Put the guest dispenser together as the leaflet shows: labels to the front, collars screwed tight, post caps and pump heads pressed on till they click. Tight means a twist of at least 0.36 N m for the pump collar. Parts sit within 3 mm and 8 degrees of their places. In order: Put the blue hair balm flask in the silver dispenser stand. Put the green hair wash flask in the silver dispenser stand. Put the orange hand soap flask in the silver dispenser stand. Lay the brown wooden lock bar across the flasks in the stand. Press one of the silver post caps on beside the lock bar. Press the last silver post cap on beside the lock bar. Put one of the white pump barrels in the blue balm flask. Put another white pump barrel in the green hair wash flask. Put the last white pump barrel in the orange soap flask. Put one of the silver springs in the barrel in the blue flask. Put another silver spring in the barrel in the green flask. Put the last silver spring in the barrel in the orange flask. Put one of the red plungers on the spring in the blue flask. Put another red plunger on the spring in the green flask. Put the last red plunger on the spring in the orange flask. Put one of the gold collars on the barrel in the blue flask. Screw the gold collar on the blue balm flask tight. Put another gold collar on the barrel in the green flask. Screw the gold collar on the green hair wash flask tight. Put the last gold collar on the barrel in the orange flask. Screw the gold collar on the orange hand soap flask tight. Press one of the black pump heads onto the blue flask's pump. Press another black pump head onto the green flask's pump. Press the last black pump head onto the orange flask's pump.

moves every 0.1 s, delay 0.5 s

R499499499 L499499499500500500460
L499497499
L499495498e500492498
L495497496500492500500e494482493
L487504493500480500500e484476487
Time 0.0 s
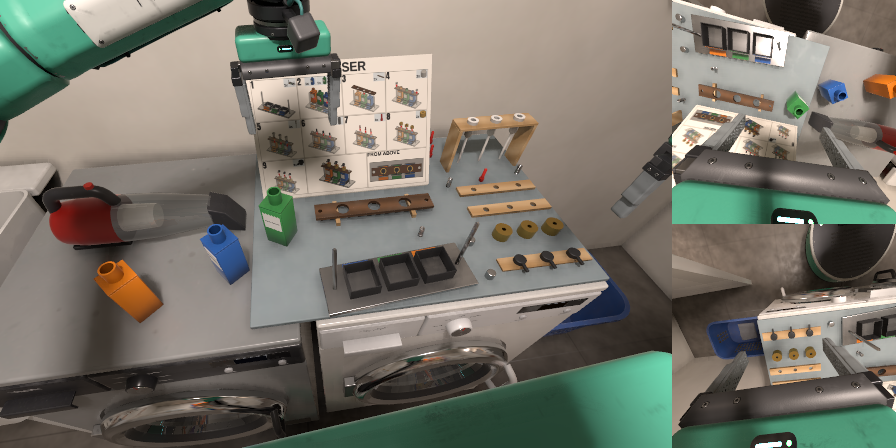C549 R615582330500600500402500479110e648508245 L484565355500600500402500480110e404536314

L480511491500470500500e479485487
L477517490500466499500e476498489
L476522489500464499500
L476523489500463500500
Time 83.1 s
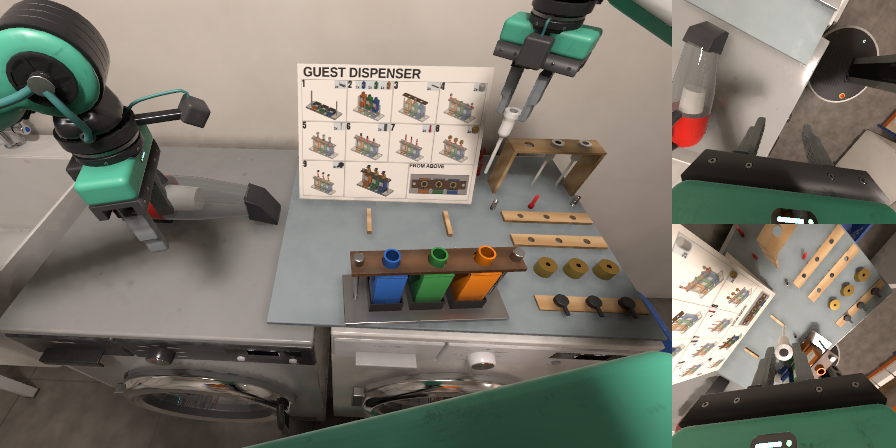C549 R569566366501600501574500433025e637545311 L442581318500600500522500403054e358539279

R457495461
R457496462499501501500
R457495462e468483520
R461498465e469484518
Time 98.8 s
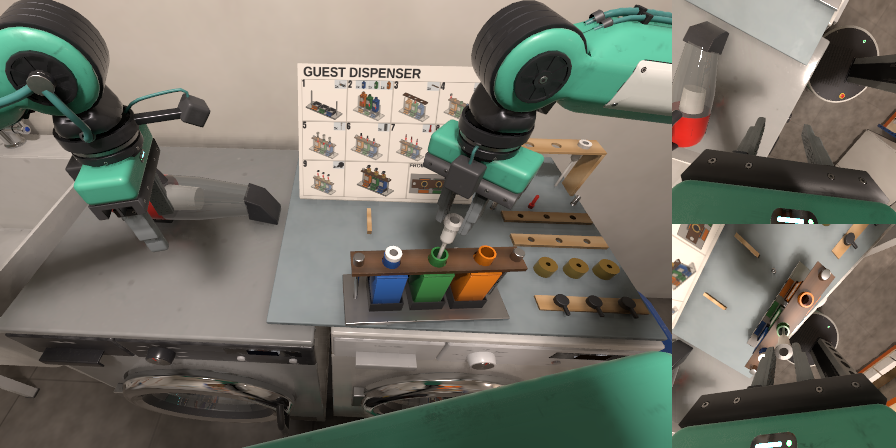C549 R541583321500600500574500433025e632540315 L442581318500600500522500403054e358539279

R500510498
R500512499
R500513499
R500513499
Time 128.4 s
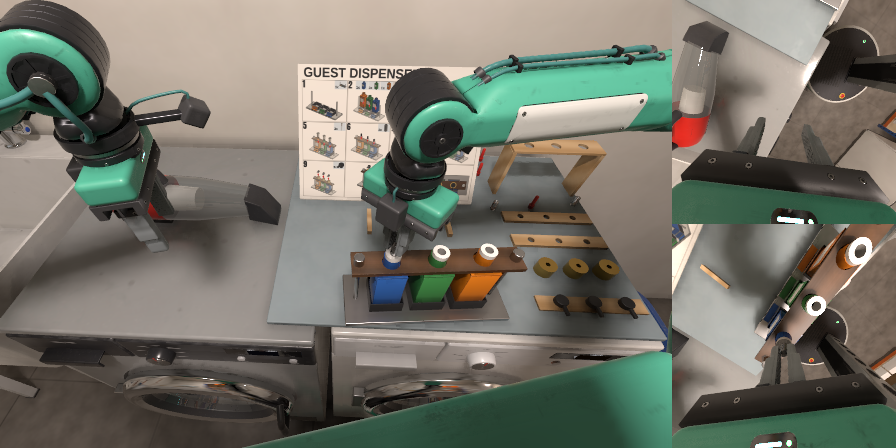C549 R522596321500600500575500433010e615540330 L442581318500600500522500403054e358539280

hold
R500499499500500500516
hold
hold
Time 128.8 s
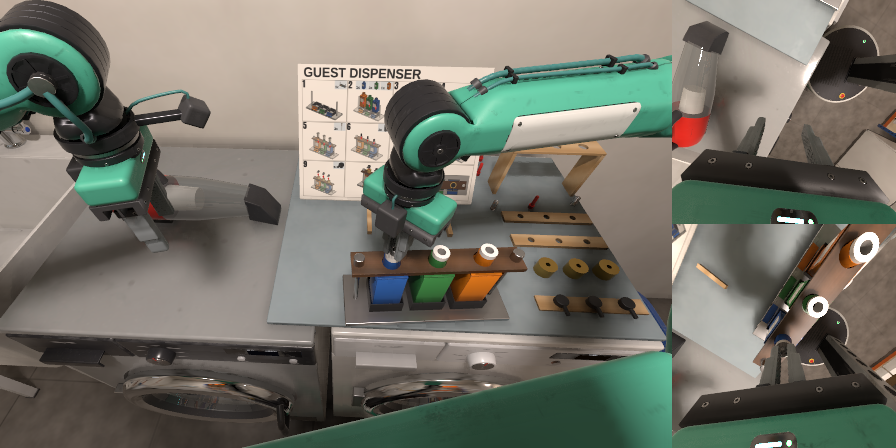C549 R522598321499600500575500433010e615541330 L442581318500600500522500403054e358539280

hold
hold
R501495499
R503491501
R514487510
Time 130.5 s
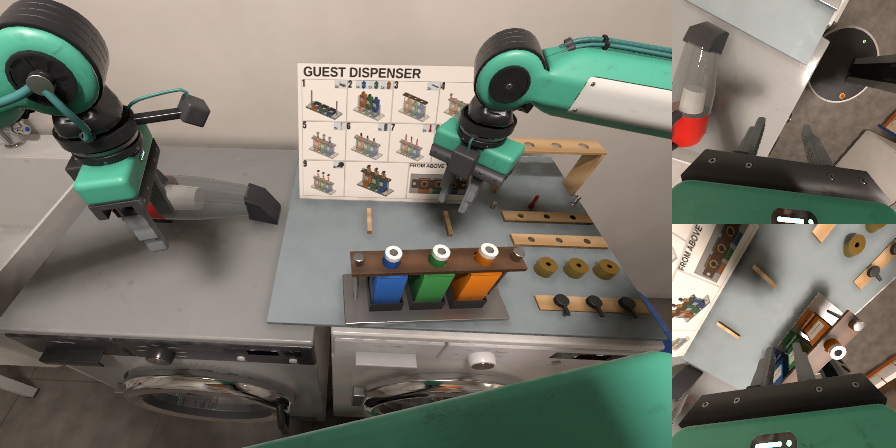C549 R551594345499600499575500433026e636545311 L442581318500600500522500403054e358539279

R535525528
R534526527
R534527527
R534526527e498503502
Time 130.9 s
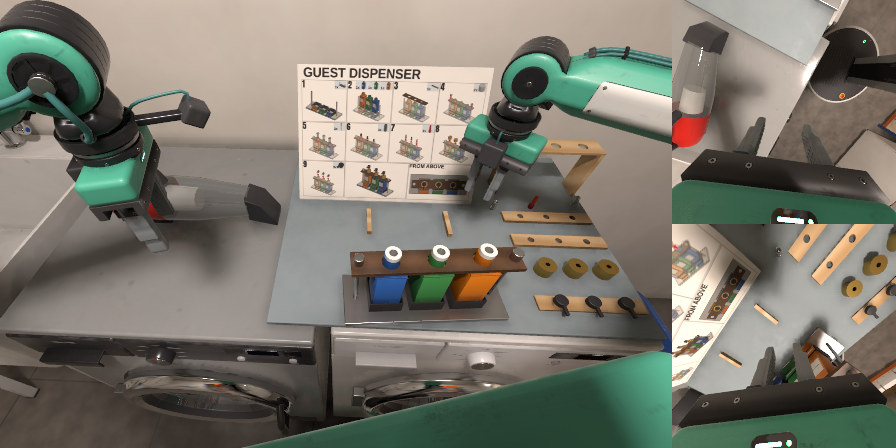C549 R567601358499600499575500433026e642549304 L442581318500600500522500403054e358539280

R532525525
R522523518
R512521510
R504512504
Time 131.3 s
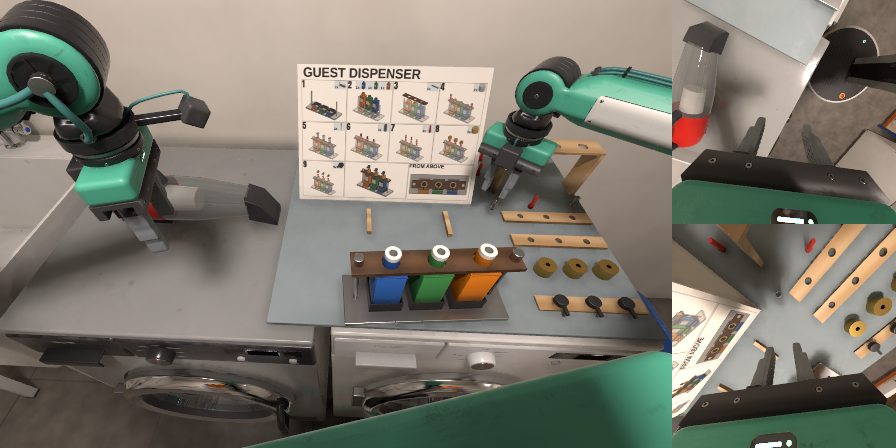C549 R582612370500600499575500433026e644553301 L442581318500600500522500403054e358539279

R501505500
hold
hold
hold
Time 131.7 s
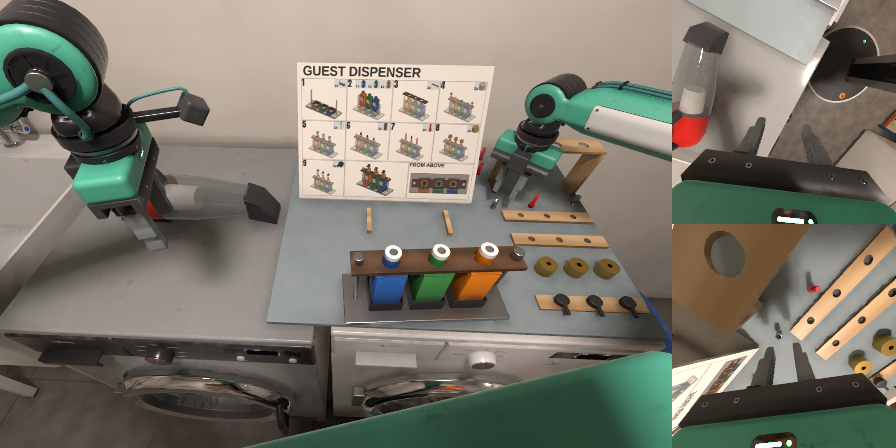C549 R594622380499600499575500433026e644554302 L442580318499600500522500403054e358539279

hold
hold
hold
hold
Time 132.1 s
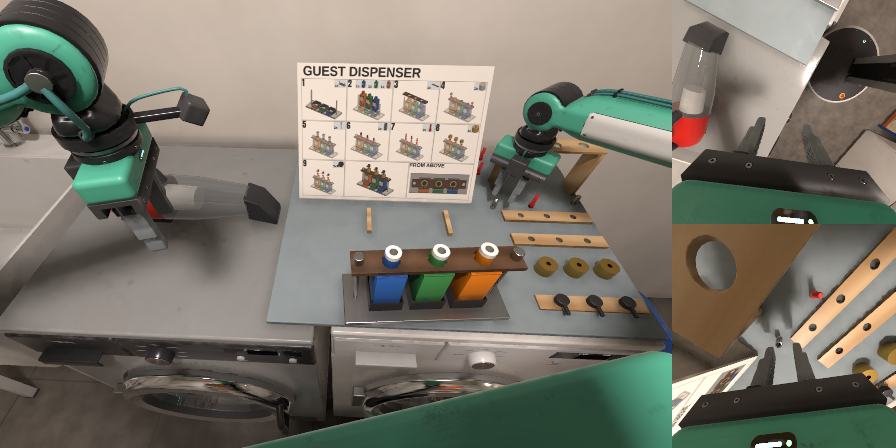C549 R595625381500600500575500433026e644555302 L442580318500600500522500403054e358539279

R498498499
hold
R499498499
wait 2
R497503501
R496508502501500499500
R496514502
R496517501
R497513500
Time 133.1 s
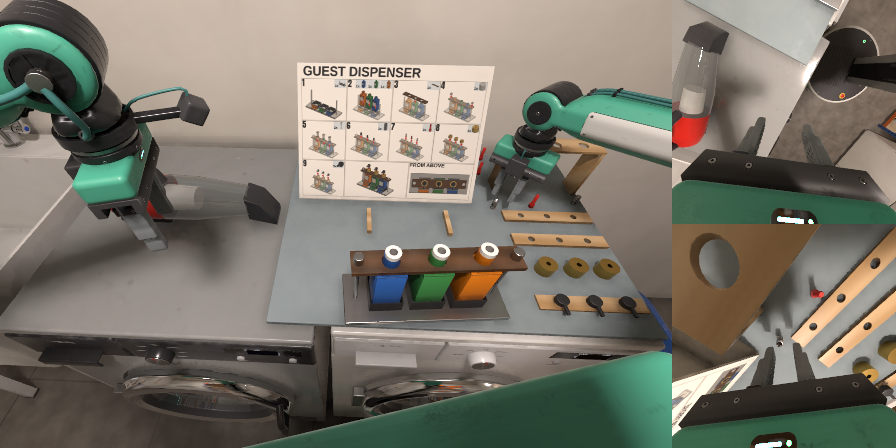C549 R594625381500600500575500433026e644555302 L442580318500600500522500403054e358539279

R499506499
hold
hold
hold
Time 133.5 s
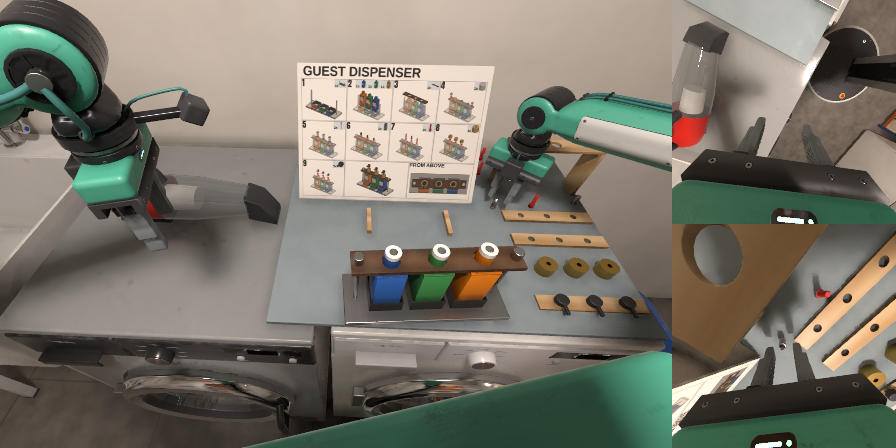C549 R593628382500600500574500433026e643556304 L442580318500600500522500403054e358539279

R499499499500500500474
hold
hold
R500498499
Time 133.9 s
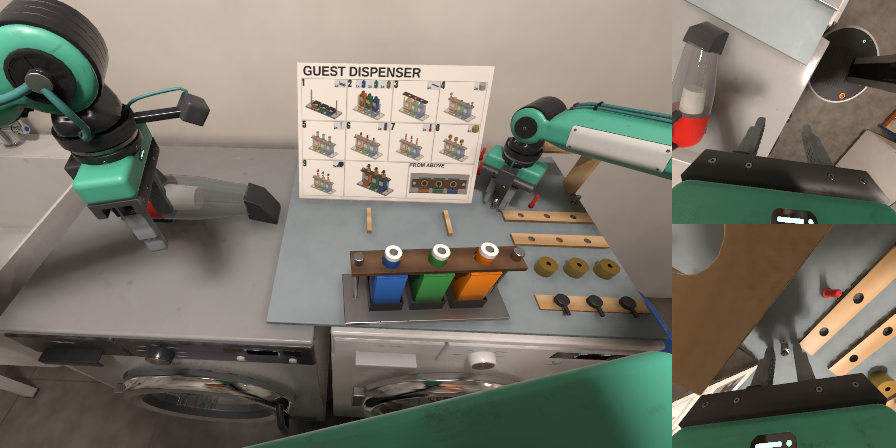C549 R593632382500600500574500433026e642557305 L442580318500600500522500403054e358539279

hold
R500496499
R498491498
R492478492
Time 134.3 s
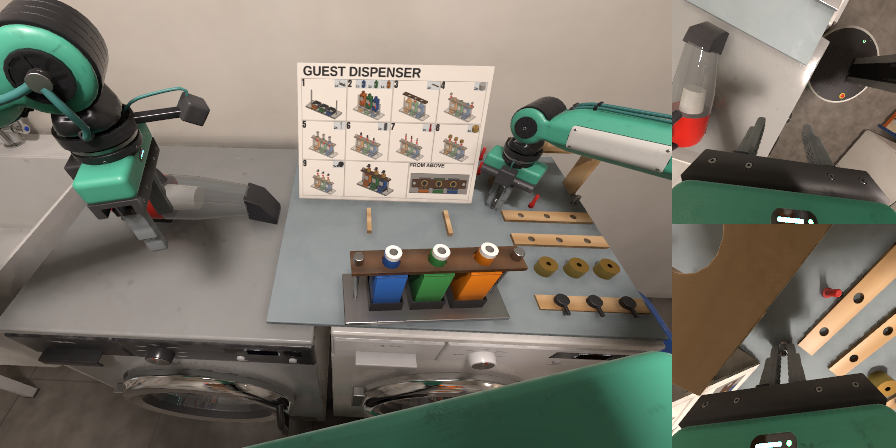C549 R593632382500600500574500433010e642557305 L442580318500600500522500403054e358539279

R486468484
R477467474e505490492
R471473466e504492494
R468476463e503493495
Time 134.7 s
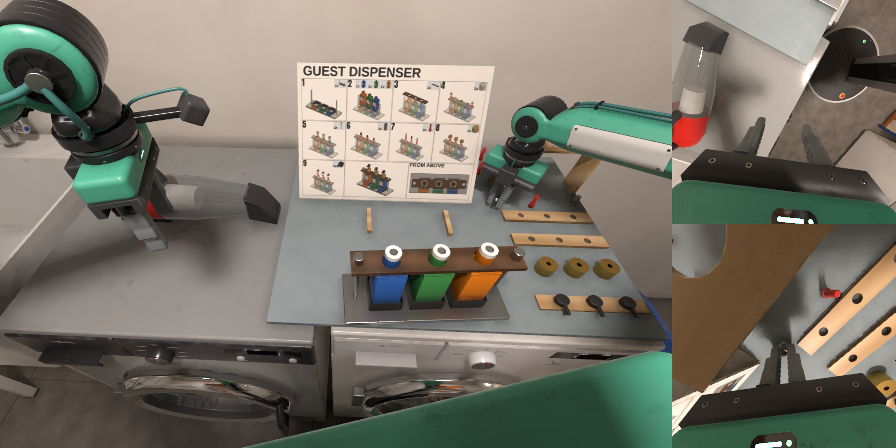C549 R593631382500600500574500433010e642557305 L442580318500600500522500403054e358539279

R467477463
R467477464499500501500
R467477463
R467476463
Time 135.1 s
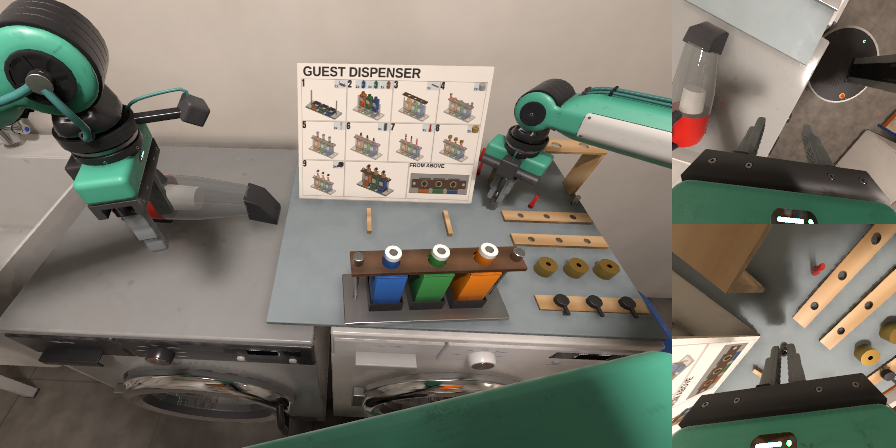C549 R586620374501600501575500433010e644555302 L442581318500600500522500403054e358539279

R467476463
R467477463
R467477463e491489513
R467477463e488487516
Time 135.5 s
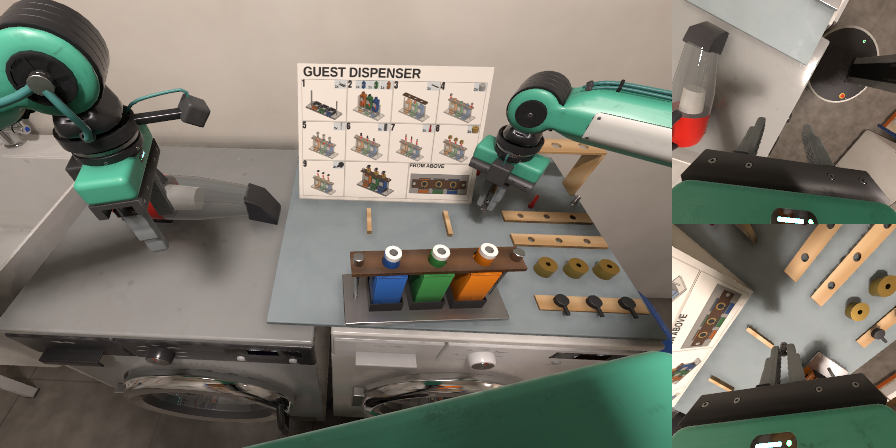C549 R573611359500600501574500433010e645553300 L442581318500600500522500403054e358539279

R467476463e484485519
R468477463
R469479465
R476487472
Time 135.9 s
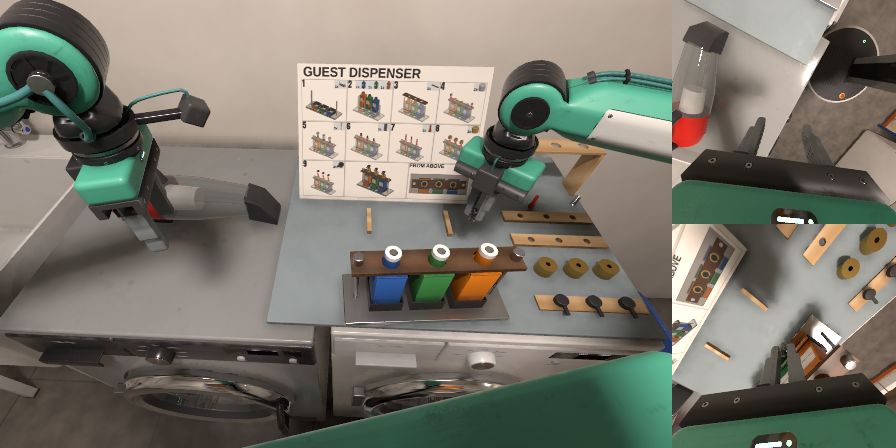C549 R560602344500600501574501433010e644550302 L442581318500600500522500403054e358539280

R483496481
R492501490
R497502496
hold
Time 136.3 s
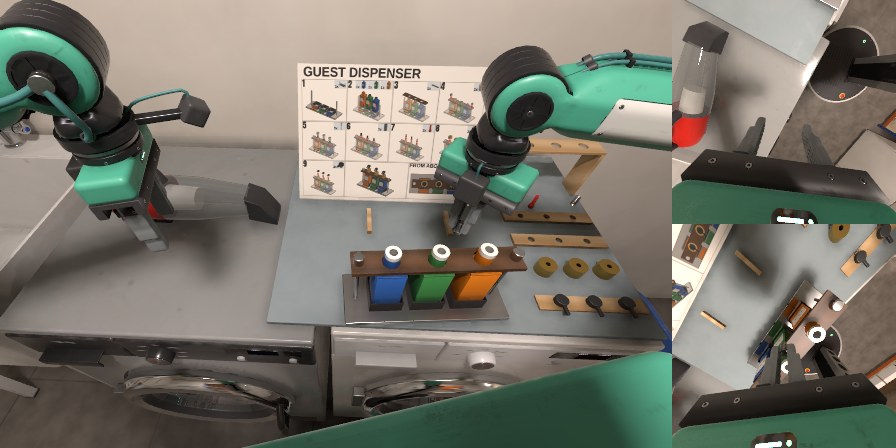C549 R547592328500600501575501433010e638544309 L442581318500600500522500403054e358539280

hold
hold
hold
hold
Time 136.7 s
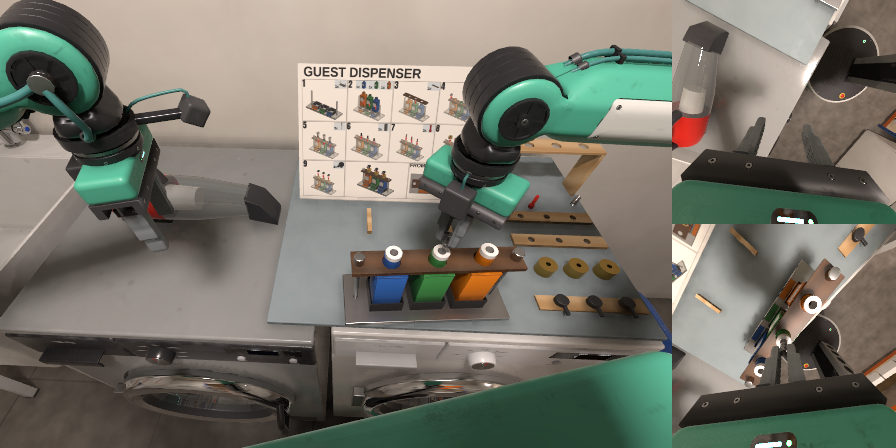C549 R541591322500600501575500433010e633541314 L442581318500600500522500403054e358539280

R501500499
hold
hold
hold
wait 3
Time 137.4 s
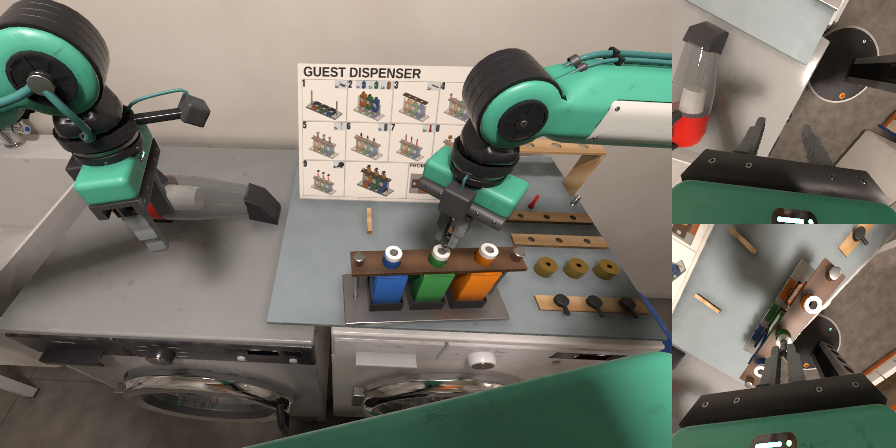C549 R541591322500600501575500433010e633542314 L442581318500600500522500403054e358539280

R499501498
R498502498
R498504499
R499504499
R500505499
R500504498
R500504498
R500503499
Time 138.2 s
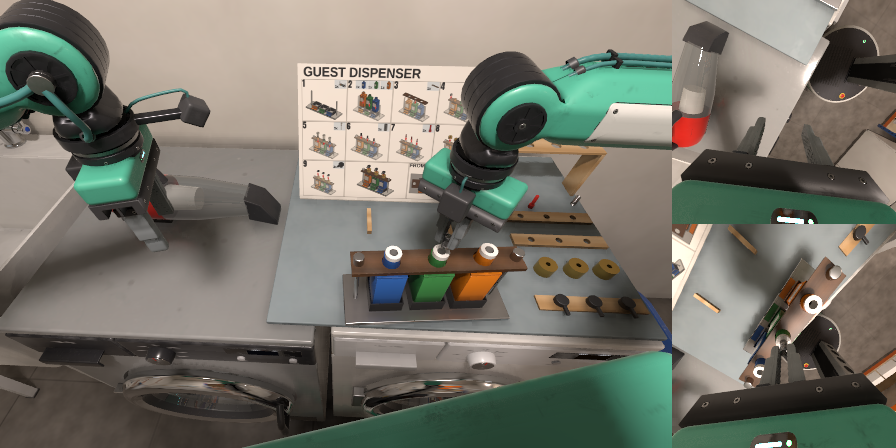C549 R541592322500600501575500433010e633542315 L442581318500600500522500403054e358539280

hold
hold
hold
R500502499
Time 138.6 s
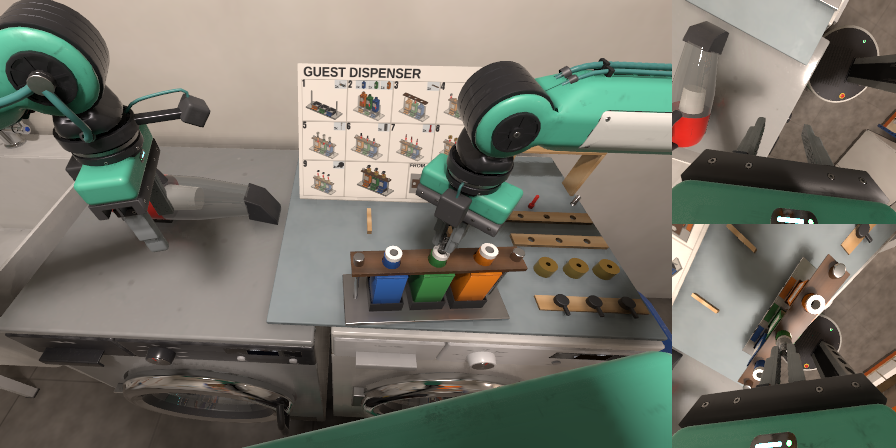C549 R541594322500600501575500433010e633543315 L442581318500600500522500403054e358539280

R500506499
R500507498
R500505498
hold
hold
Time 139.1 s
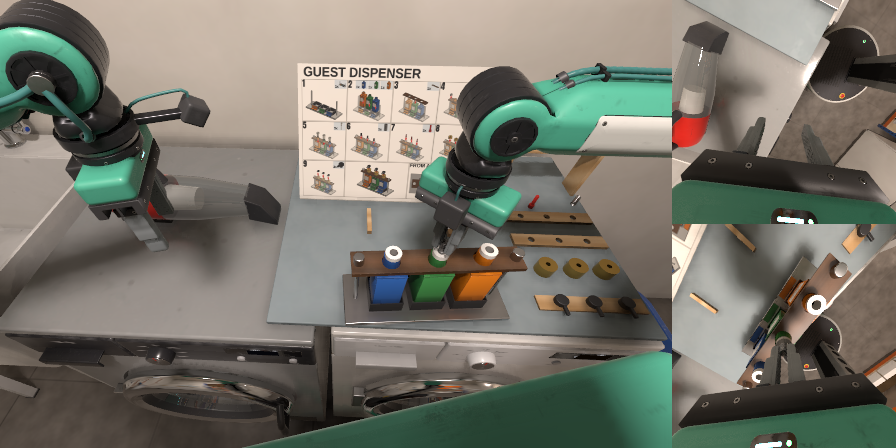C549 R541595322500600501575500433010e633543315 L442581318500600500522500403054e358539280

hold
R500499499500500500516
hold
hold
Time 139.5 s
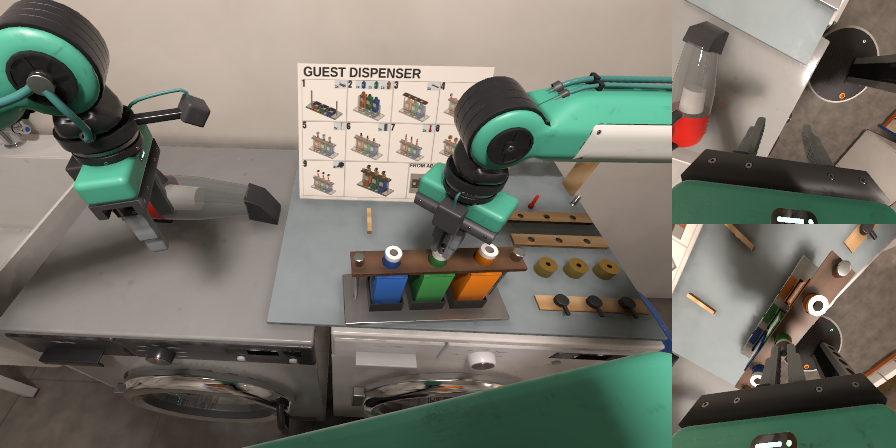C549 R541598322500600501575500433010e633545315 L442581318500600500522500403054e358539280

hold
R500497499
R500493499
R508489504e504494493
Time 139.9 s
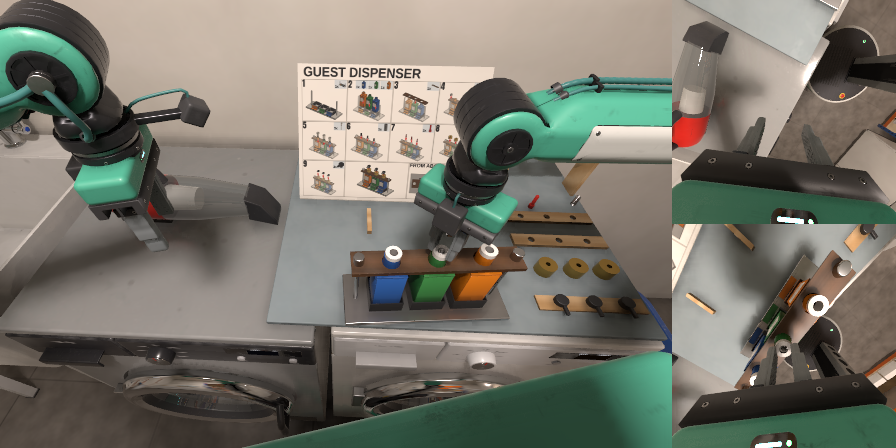C549 R541598322500600501575500433026e633545315 L442581318500600500522500403054e358539280

R523486513502498498500
R537488520503497497500
R544495524503497497500
R547499526504497497500
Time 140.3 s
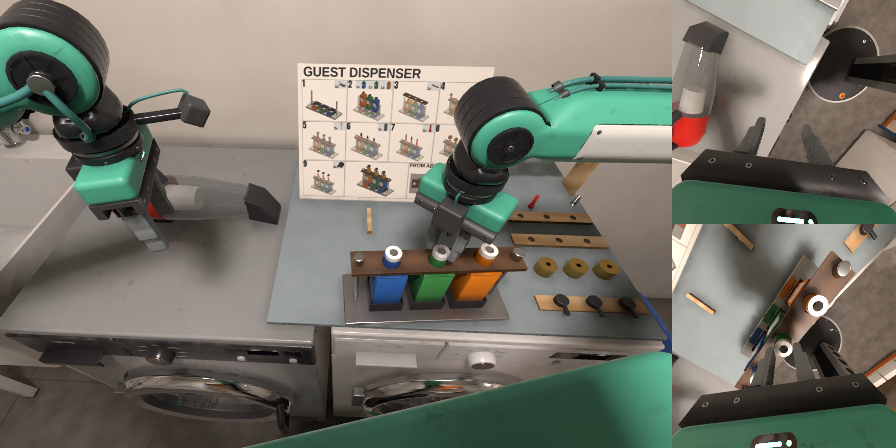C549 R541597322500600500575500433026e633545315 L442581318500600500522500403054e358539280

R547500528504497497500
R546500527504497497500
R546501527504496497500
R546503527505496497500
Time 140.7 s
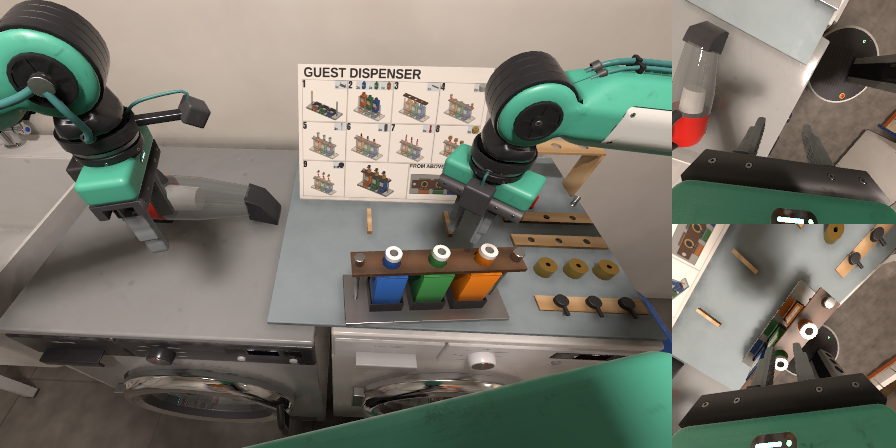C549 R552593328503600503576500435026e639544308 L442581318500600500522500403054e358539280

R546505527505497497500
R546508526504497496500
R546510526504497496500
R545512526505496497500
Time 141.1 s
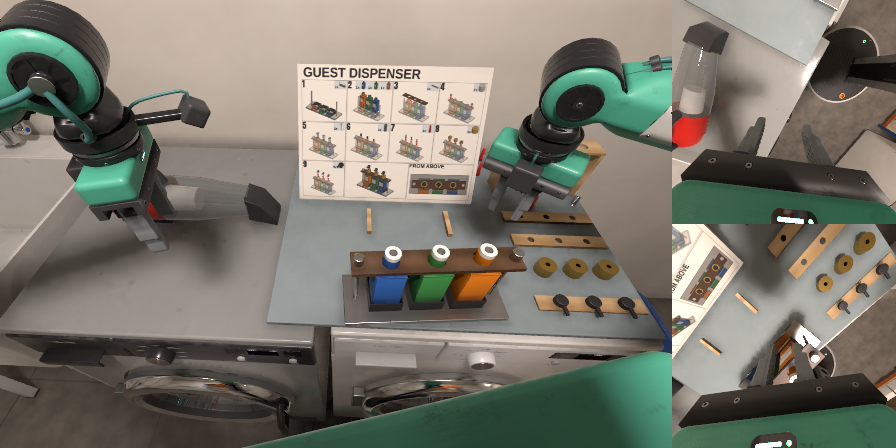C549 R571593340506599508579500439026e649549294 L442581318500600500522500403054e358539280

R544514526505496497500
R543517525504497497500
R542519525504497497500
R542520525505497497500
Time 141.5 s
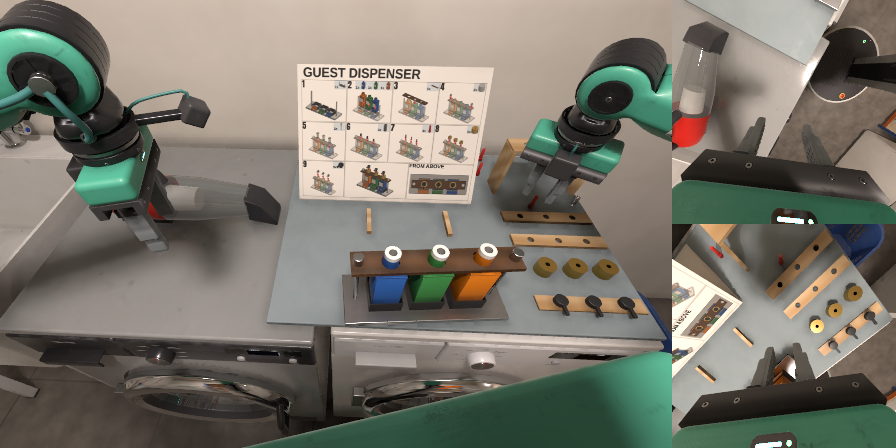C549 R591596352510599514582500443026e654553283 L442581318500600500522500403054e358539280

R541521524505497497500
R541522524505497498500
R541522524504497498500
R541522524504497497500
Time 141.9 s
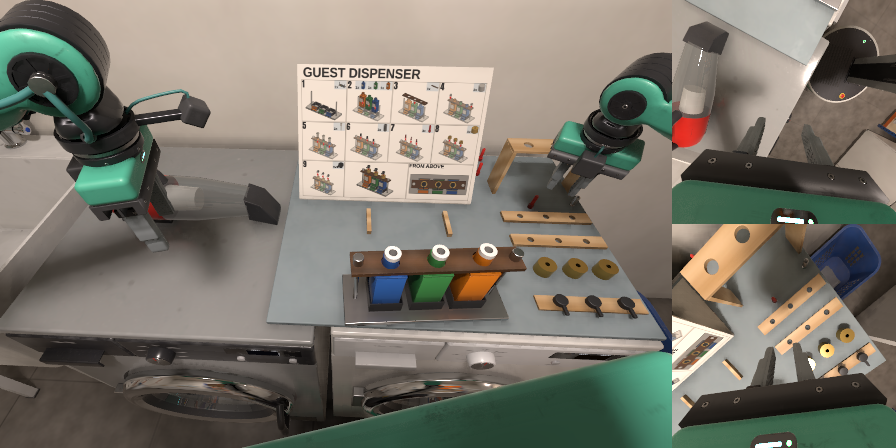C549 R609603363512597519585500447026e656555277 L442581318500600500522500403054e358539280

R539522524505497497500
R533521520504497498500
R521520513503498499500
R510516506502499499500
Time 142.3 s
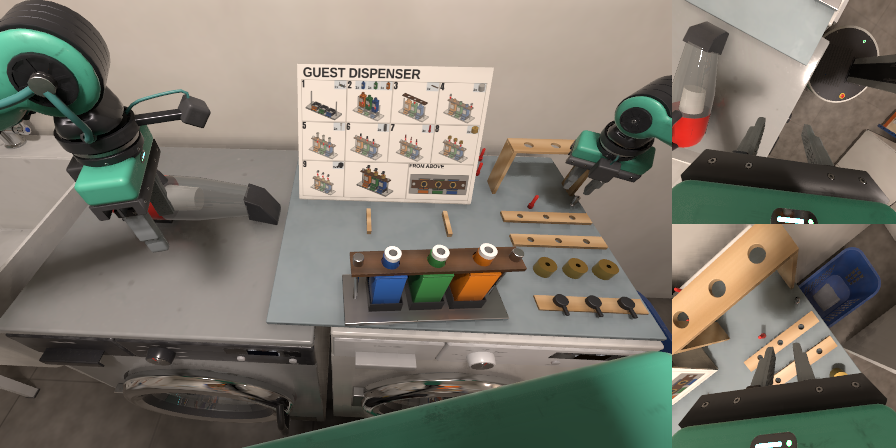C549 R627612374514596526587500451026e657556274 L442581318500600500522500403054e358539280

R502509502
R499502500
hold
hold
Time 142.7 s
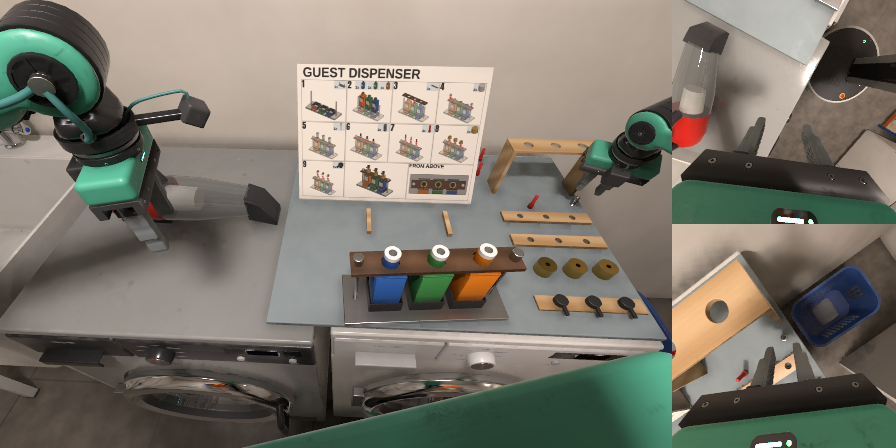C549 R643622383516594530589500454026e656557276 L442581318499600500522500403054e358539280

hold
hold
hold
hold
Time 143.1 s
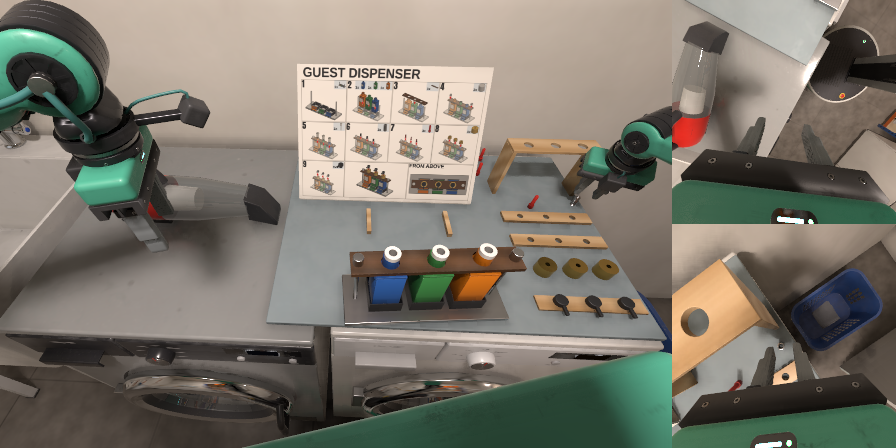C549 R644626384516594532589500455026e656557277 L442581318500600500522500403054e358539279

hold
R499498499
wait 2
R498502501
R497507503
R497513503
R497516502
R498512500501500500500
R499505499
hold
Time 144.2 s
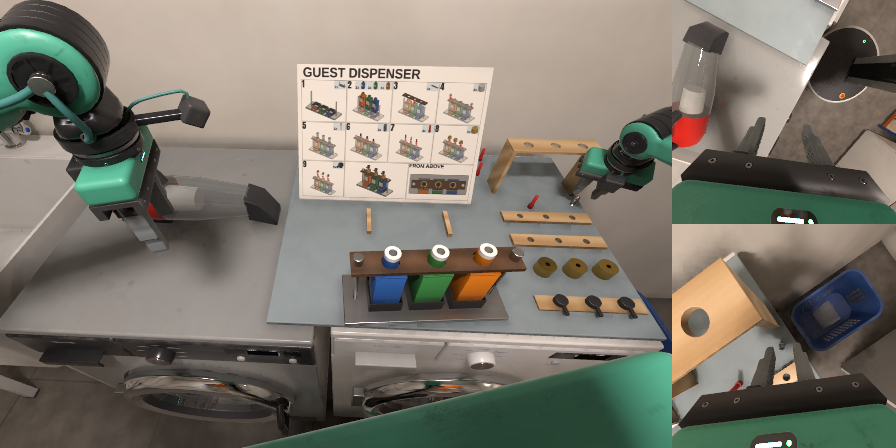C549 R644626385516593532589500455026e655557278 L442581318500600500522500403054e358539280

R500499499
hold
hold
R499498499500500500474
